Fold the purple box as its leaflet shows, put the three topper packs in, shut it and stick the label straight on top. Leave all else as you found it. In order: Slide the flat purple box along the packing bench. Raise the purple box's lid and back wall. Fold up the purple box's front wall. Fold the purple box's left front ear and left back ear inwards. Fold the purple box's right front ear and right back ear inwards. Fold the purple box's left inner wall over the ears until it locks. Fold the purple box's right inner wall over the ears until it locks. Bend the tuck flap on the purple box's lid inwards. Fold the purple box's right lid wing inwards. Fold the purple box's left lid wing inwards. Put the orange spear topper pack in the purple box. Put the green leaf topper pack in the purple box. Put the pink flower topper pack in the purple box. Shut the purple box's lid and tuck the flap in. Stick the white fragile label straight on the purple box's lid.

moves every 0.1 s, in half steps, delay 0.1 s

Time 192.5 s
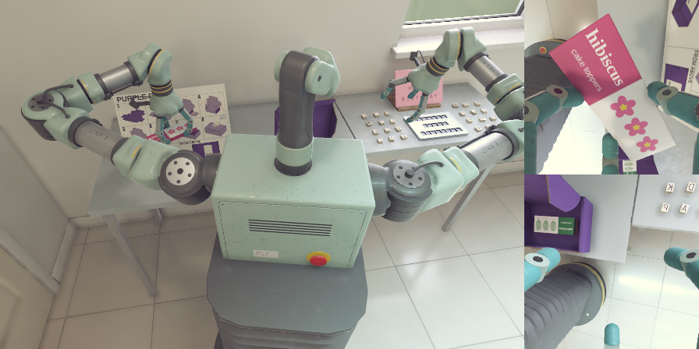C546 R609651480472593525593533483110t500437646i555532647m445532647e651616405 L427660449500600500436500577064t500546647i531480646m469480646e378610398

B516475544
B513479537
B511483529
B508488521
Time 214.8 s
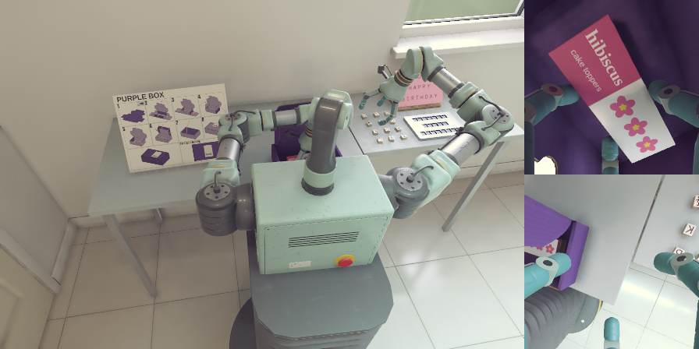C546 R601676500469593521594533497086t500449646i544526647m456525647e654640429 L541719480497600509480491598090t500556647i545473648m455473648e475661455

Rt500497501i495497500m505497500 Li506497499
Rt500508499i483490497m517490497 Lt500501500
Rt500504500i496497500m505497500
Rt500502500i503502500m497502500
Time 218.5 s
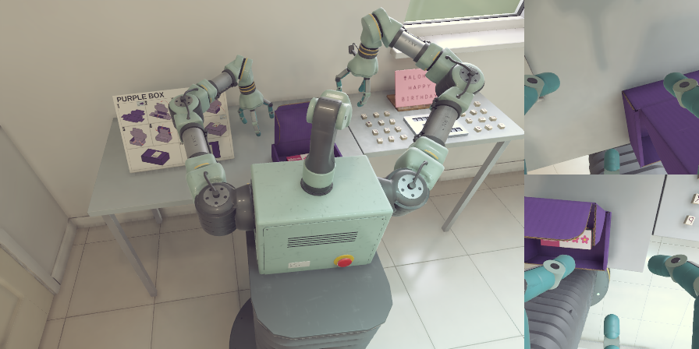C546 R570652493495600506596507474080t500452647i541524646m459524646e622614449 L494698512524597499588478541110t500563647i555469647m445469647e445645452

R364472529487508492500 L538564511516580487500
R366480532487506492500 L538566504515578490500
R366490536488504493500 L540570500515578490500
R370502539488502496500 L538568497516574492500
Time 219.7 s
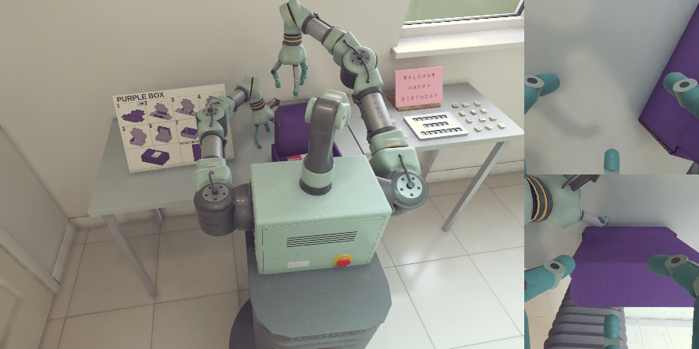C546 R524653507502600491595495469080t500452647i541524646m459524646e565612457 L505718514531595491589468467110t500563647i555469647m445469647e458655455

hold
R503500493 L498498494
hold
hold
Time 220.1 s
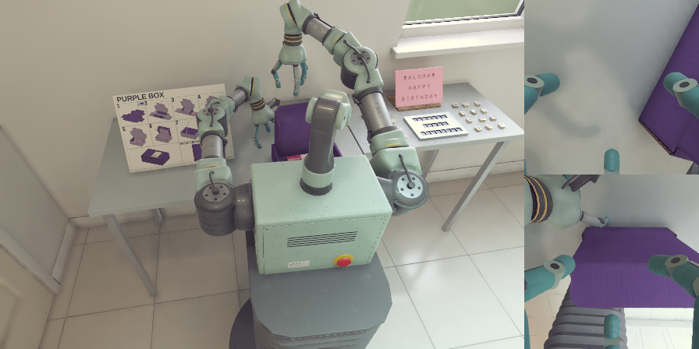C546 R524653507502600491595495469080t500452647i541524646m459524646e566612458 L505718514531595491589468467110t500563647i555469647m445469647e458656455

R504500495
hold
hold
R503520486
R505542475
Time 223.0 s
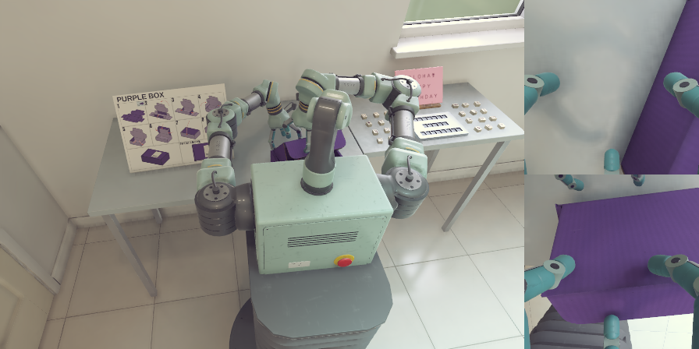C546 R532683469496599517595509470080t500452647i541524646m458524647e603637463 L521720510531595491589468467110t500563647i555469647m445469647e465657455

R505514468504484502500 L487496473500488500500e457514492
R504518466507482500500 L485498469500486500500
R503526475512486504500 L485496469500486500500
R502530484518492505500m500501500 L488498470500488500500
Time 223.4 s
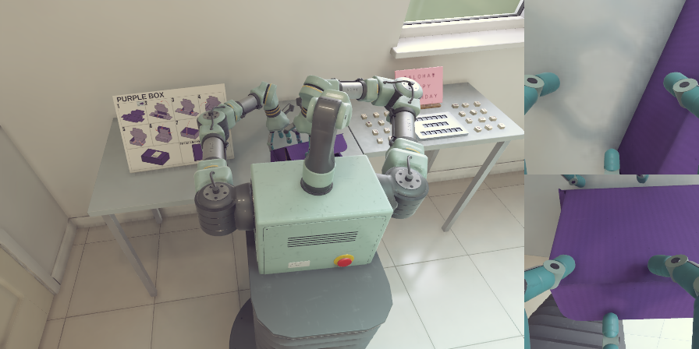C546 R533686465494598520597510480078t500452647i541524646m460522646e604639463 L519720506532595494591468474110t500563647i555469647m445469647e456659454

R501534497520498506500m499501500 L490496478500492500500
R499534506522500507500m500501500
R496534512518500505500
R495534515m502501500
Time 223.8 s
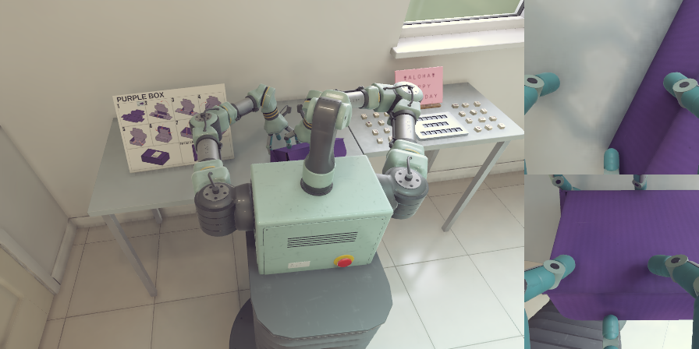C546 R533692465490595530597516482081t500452647i541524646m456524646e606643463 L518720503532595495592468477110t500563647i555469647m446468647e453660453

R491530520503500501500
R491528523497500499500m504500501
R490524528489500498500m506499501
R490520528485500495500 Lt500500499
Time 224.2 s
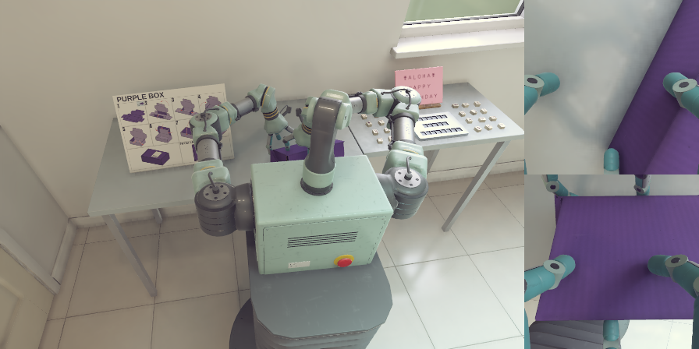C546 R531697469490595529597516482083t500452647i541524646m454526647e606646463 L518720503532595495592468478110t500563647i555469647m446468647e453660453

R491512523488500496500m508497500
Rm509497500
Rm510497500
Rm510496500 Lm499501500
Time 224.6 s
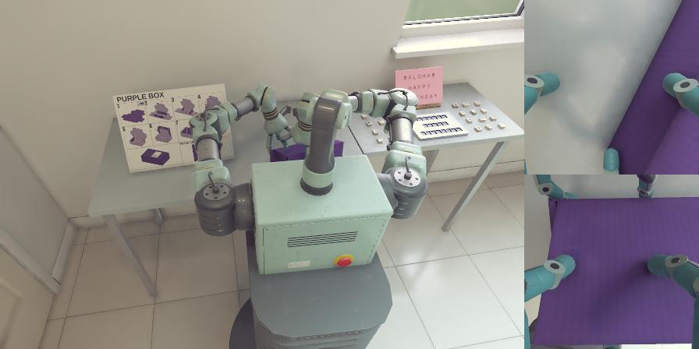C546 R530699471492597524597513481082t500452647i541524646m455526647e604647463 L518720503532595495592468478109t500562646i555469647m446468647e453659453

R501504497508500502500m510496500 L501498494
R502510492515500505500
R504516488520500506500m509497500
R505516485520500506500 Lt500502501
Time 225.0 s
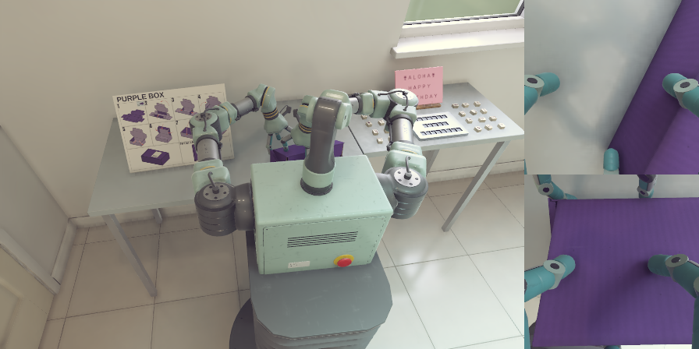C546 R531700470491595529597515482080t500452647i542523646m459524647e605648463 L518720503532595495592468478109t500562646i555469647m446468647e453659453

R506516484520500506500
R506512484519500507500i499501501m507497499
R504508488513500506500i498501501 Lm499501500
hold
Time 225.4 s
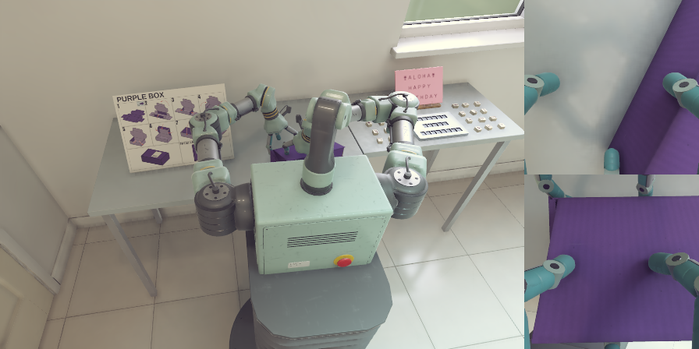C546 R532703468487591539596521484080t500452647i544523647m461523647e606650463 L518719503532595495592468478110t500563647i555469647m446469647e453660453

Ri496502500m504498500
hold
R499500498i495503500m503498500
R500500496499500498500
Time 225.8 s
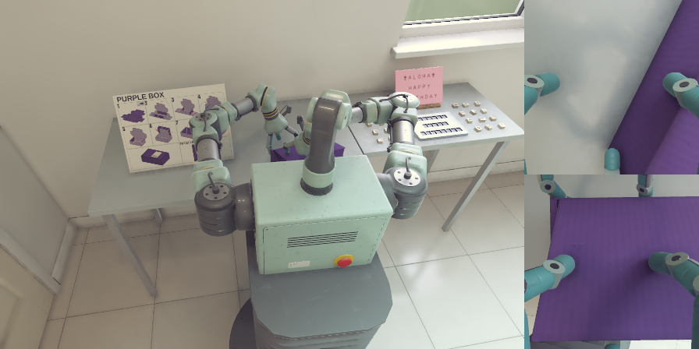C546 R532703468487591540596521484080t500452647i544523647m460524647e606650463 L518720503532595495592468478110t500563647i555469647m445469647e453660453

R504500488489498498500m503498500 Lt500501499
R510500479476498492500i494502499m503498499
R511508476461498487500m503498499 Lm499499500
R509518480448500482500i493503499
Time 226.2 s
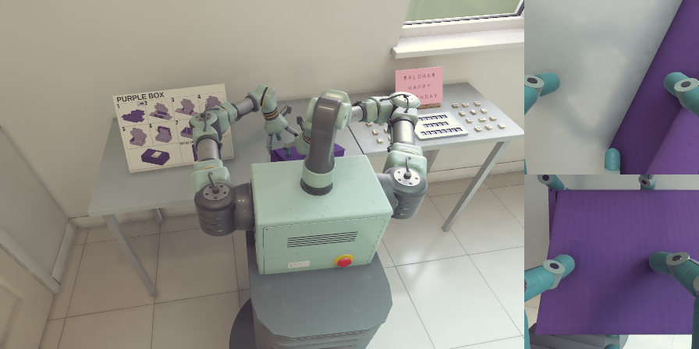C546 R533703466490595530597516483080t500451647i543523647m460524646e607650463 L518720503532595495592468477110t500564646i555469647m445469647e453660453

R503528486442500480500 Lt500499500m500499500
R500532493443500482500i495502500m501499500
R500522496459500488500m498501501
Rm497502501
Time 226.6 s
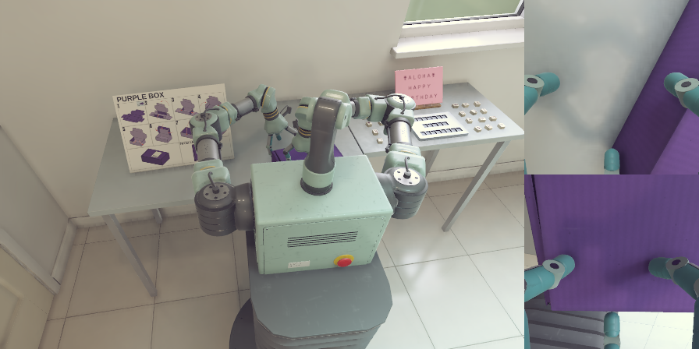C546 R534708464500600499598499481077t500451647i539526646m461522646e603652464 L518720503532595495592468477110t500563646i555469647m445468647e453660453

hold
Ri499499500m498501500
R500500496
R500500496503500501500i500499501 L500498500
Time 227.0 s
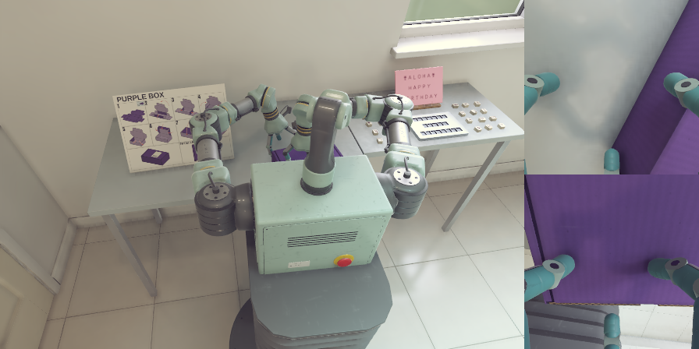C546 R534709463501600496598498481079t500451647i539526646m459524647e603653464 L518720503532595495592468477110t500563646i555469647m445468647e452660453

R501502494515500505500 L508498509500506500500
R502504489529502508500i501498501e518516495 L516498518500512500500
R506504487539502513500 L520498527500516500500
R505504485543504515500i502498500 L519498533500518500500
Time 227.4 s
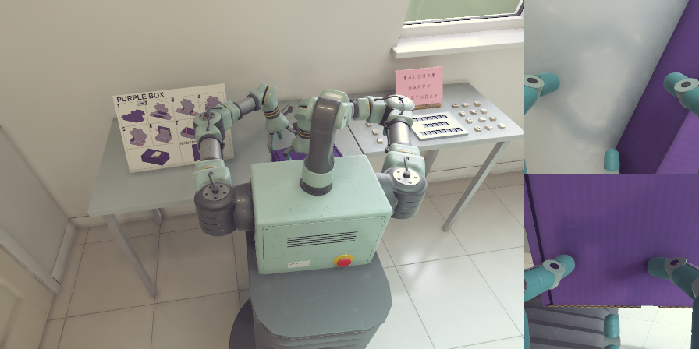C546 R534709463498600509598504480080t500451647i540524647m458524647e605654463 L520720506532595493591468473110t500563646i555469647m445468647e458659454

R505504485543502515500 L514500536500518500500
R503502486540504514500i501500500 L513498535500518500500
R496500498528504510500 L508496523
R493498512516506506500
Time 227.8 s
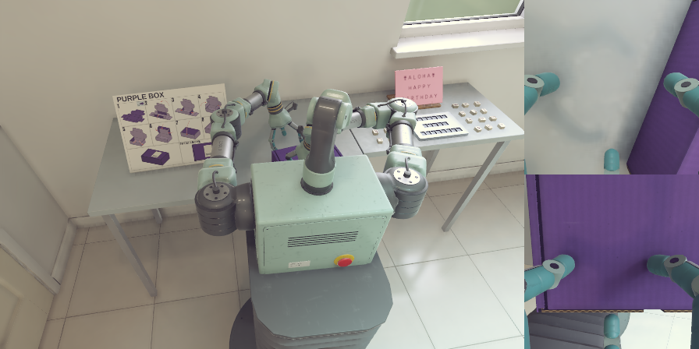C546 R535710462490594532597517481080t500451647i541523647m458524647e607655463 L523720512531595489587467464110t500563646i555469647m445468647e472657456

R489496524506508501500
R487498528500510500500
R485496529500512500500
R485498529500514500500
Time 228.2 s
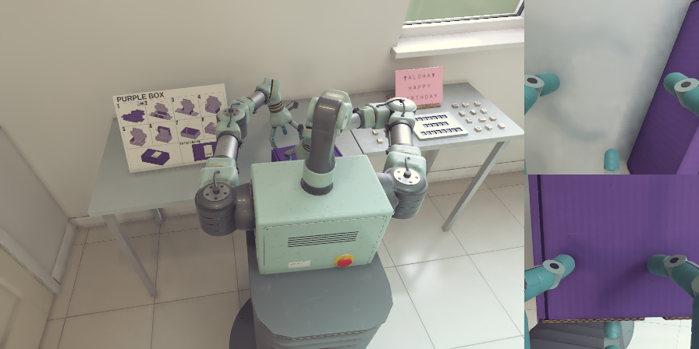C546 R533710466491593534595518476081t500451647i541523647m457525647e605655463 L523720513531595489587468463110t500563646i555469647m445468647e473657456

R487498528500516500500
R489498526500516500500m502499500e486496504
R490496518e488492503
hold
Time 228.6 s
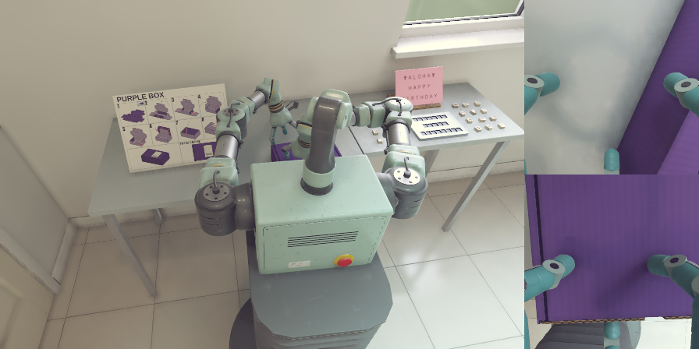C546 R531710471494594535593518468081t500451647i541523647m457525647e603654464 L523720513531595489587468463110t500563646i555469647m445468647e473657456

hold
R499498498m502499500
Rm502498500
hold
hold
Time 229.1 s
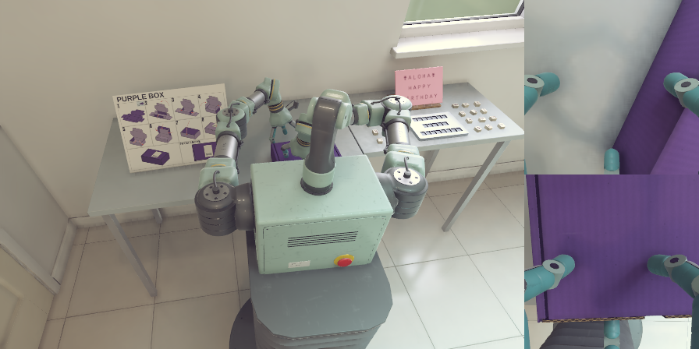C546 R531710471494594535593518467080t500451647i541523647m458524647e602653464 L523720513531595489587468463110t500563646i555469647m445468647e473657456

R497496499
hold
hold
hold
R504470495m501500499 L494454506t500496500i496502500m503502500
